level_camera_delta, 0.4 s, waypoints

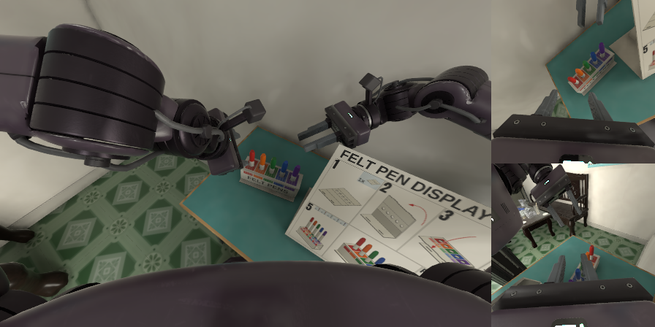R 151 311 294, -89 43 -16, -17 2 99, 30. L -16 305 261, 32 79 51, 29 43 -85, 60. Base. Camera 535, 0 81 59, 100 0 0

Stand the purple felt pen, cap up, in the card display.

R499486502500500500530 L500500501 B500500500
